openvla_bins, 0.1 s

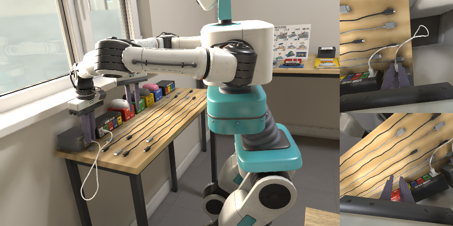R -153 -22 1161, 4 89 46, -92 21 -33, 20. L -302 95 1029, -3 91 41, -45 35 -82, 12. Base. Camera 471, -9 -93 -36

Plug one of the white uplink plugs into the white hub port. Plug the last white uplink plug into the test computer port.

128 128 128 128 128 128 40 125 128 130 129 127 130 0 128 128 128
